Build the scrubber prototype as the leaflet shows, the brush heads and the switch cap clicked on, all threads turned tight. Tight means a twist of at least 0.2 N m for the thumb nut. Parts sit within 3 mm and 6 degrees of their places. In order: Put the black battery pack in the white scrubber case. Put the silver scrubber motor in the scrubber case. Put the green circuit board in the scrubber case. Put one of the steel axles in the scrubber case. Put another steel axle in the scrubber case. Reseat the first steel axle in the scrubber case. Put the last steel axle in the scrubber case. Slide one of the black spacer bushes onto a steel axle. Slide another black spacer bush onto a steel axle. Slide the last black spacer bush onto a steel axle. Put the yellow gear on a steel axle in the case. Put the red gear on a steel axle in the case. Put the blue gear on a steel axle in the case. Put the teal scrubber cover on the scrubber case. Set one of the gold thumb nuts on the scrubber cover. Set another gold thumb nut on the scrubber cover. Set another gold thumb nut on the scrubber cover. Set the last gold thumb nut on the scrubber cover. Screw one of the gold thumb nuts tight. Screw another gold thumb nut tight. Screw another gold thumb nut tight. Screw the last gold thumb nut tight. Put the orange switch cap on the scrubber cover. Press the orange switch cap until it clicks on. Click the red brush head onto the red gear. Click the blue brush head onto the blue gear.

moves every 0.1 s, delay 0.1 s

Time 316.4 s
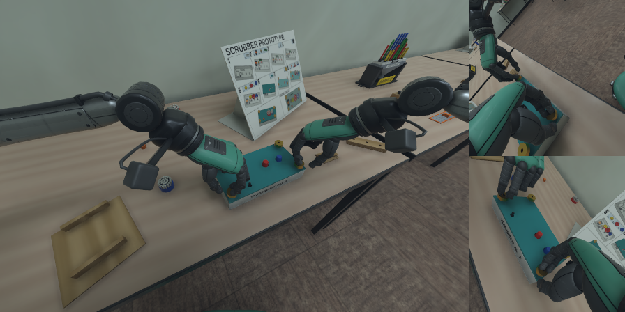C546 R548573317499600500420499560016t515531624i523560625m506563625r490540566l479539560e624525243 L497573297500600501400500502015t515469625i523438625m506438625r490460566l478461559e394528268 E500526

R496505496499547499500i501503501 L501504506499547500500i500499501e531514524
R495505497499547499500i501504501 L502504505500548500500e536508525
R495506498499550500500 L503504505500551500500e543505526
R494506499499555500500i501505501 L504505505500555501500m500498501e550503526
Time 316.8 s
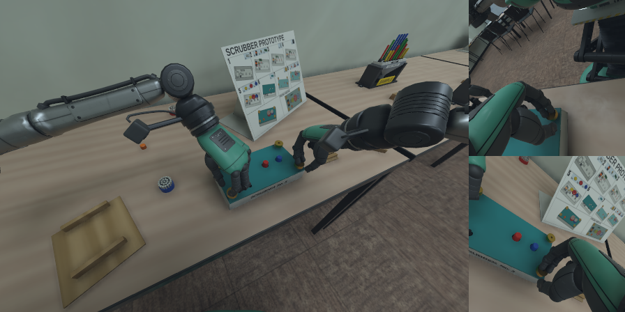C546 R546573316500600500475500597015t515531624i523560625m506562625r490540566l479539560e624524243 L498573299501600500423500564015t515469625i523438625m507439625r490460566l478461559e406534278 E500526

R493506500499558500500i501505502 L506505504500558501500i501500501e556500524
R493505502499559499500i501505502 L506504503500559501500e556500519
R496502501500530499500i501506502 L503502502500530501500e529503508
R501499499500484500500 L498498501500484501500i501498500m500498500
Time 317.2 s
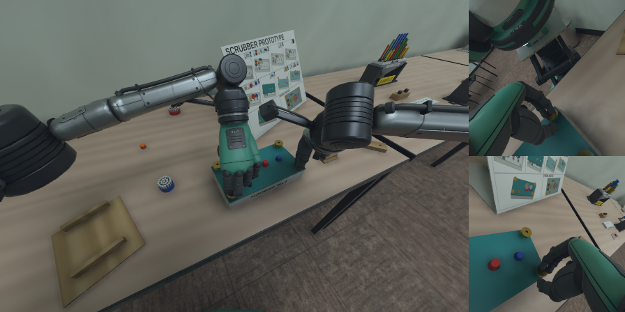C546 R544572316500600500552500586015t515531624i523560625m506562625r490540566l479539560e612519261 L500573300500600500492500600015t515469625i524439626m507438626r490460566l478461559e428534287 E500526

R505497498499453501500i501507502m500501501 L494496499501453501500
R507498498500443500500 L494497497501443500500e446501479
R506498500501443500500 L495498495500444500500i499500500m500501500e447497475
R506499501501447501500i500498499m500500499 L496499495499447500500e453496473
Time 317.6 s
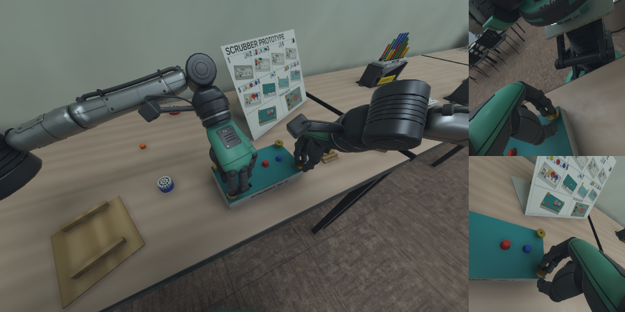C546 R546572315501600499491501600019t515531624i524567627m506563626r490540566l479539560e621522249 L498572299499600501434499575016t515469625i524437626m507436626r490460566l478461559e416536282 E500526

R505499502500450501500i500496499 L497499495499450499500e460495473
R505500503500452501500 L498500495500452499500e465492474
R504500504501453502500i499498499 L498500494500453500500
R504499505501453502500 L499500494500454500500
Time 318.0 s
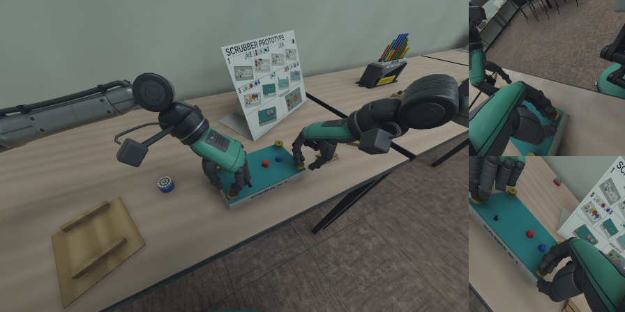C546 R548572316501600499428501569017t515531624i524563626m506562625r490540566l479539560e625525241 L497572298500600500401500513016t515468625i523437626m507437626r490460566l478461559e399533272 E500526

R503499505500452501500 L501500494500453500500
R501500505500456501500 L502500494500456500500
R499503502500486501500 L501502499500487499500
R499507497500523500500e507498485 L499506503500523500500
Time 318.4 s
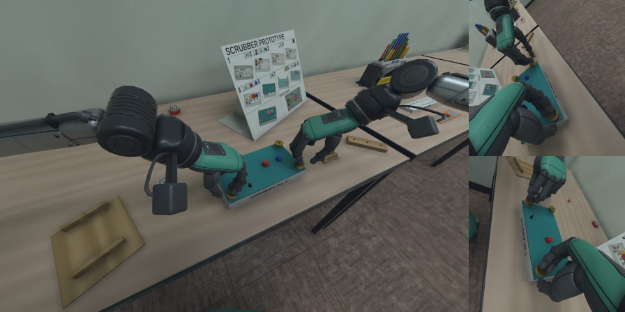C546 R549572318500600499401500515016t515531624i523562625m506562625r490540566l479539560e622526249 L497572295500600500411500454016t515468625i523437626m507438626r490460566l478461559e393529266 E500526

R499507494500543499500 L499507505500542500500
R498506494500547499500 L500505505499547500500
R497506495500547500500i501501501 L500505505499548500500e521510519
R496505496500547500500m500499501 L501505505499547500500i501501500e527508523
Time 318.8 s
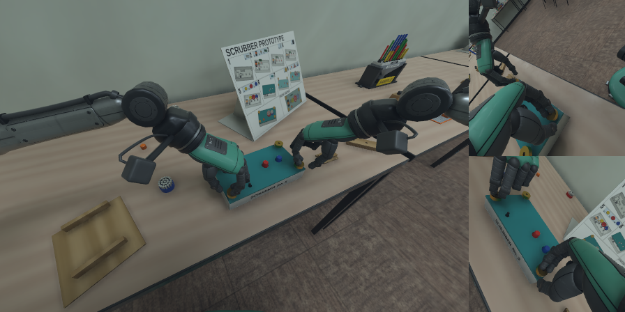C546 R548573317500600500426500567016t515531624i523560624m506563624r490540566l479539560e625526242 L497573298500600501401500510015t515468625i523438626m507438625r490460566l478461559e396532270 E500526

R496505496499547499500i501503502 L501505505499547500500e533508525
R495505497499548499500 L502505505500549501500e539507526
R494506498499552500500i501504501 L503504505500553501500e546501526
R493506499499556500500i501505501e473487547 L504504505500556501500i501500500m499499500e552495524
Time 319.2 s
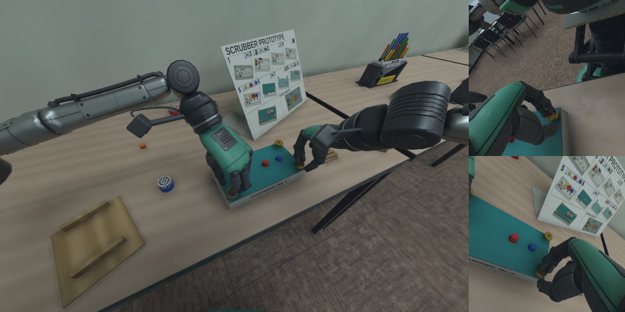C546 R546572316500600500485499599015t515531624i523560625m506563625r490540566l479539560e624524244 L498573299501600501430500571015t515468625i524438625m507438625r490460566l478461559e409535279 E500526

R493506501499559499500e462486555 L505504504500559501500e555494521
R494504502499549499500i501506502e463490547 L504503503500550500500e546500514
R498501500499508499500e493498508 L500500501500508501500e509504503
R503497498499466500500i501507502m500500501 L495496500500465501500i500499500m501500500
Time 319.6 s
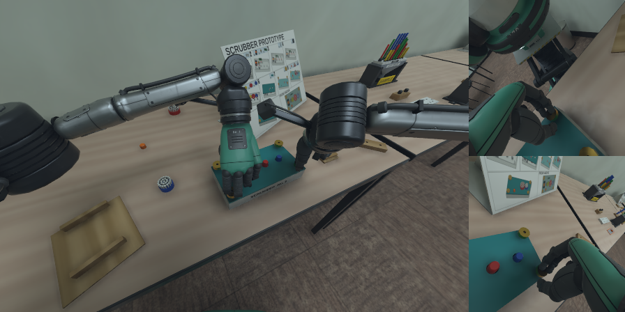C546 R544572316500600501553500585015t515531624i523560625m506562625r490540566l479539560e611519263 L500573300501600500493500600015t515468625i524438625m506437625r490460566l478461559e429533287 E500526

R506497498499445501500 L493496498500445501500e449502482
R506498499500442501500i501505501 L494496496500443500500e446499476
R506499500501445501500i500499499 L496498495500446500500e451497474
R506499501501449501500i499496499m500500499 L497499495500449500500e457496473
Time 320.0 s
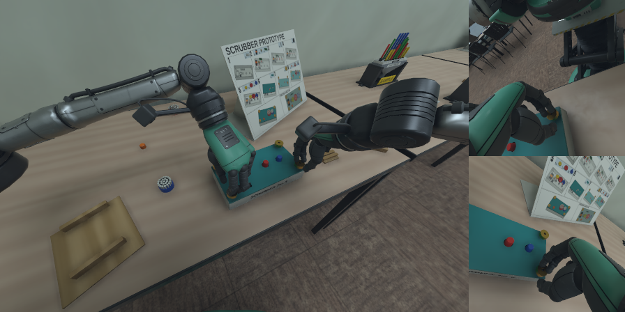C546 R546572315500600498481502598018t515531624i524567627m506562626r490540566l479539560e622523247 L498572299499600501427499569016t515468625i524437625m507437625r490460566l478461559e413534281 E500526

R505499503501451501500 L497500495499451500500e463493474
R504499504501452501500 L498500494500453499500e468490475
R504500505501453502500 L499501494500454499500i500501500
R503500505500453502500 L501500494500453500500
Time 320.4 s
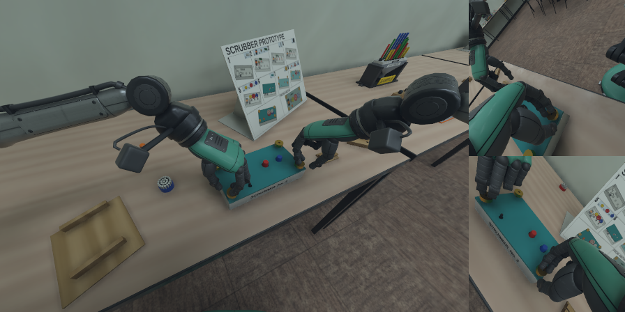C546 R548572316501600499422501563016t515531624i523563626m506562625r490540566l479539560e625525241 L497572297499600501400499505016t515468625i524437625m507437625r490460566l478461559e397531271 E500526

R502500505500452501500 L501500494499452500500
R501500504501460501500e487500526 L502500495500460500500
R500499502501478501500e491498516 L501499498500478499500
R500499501
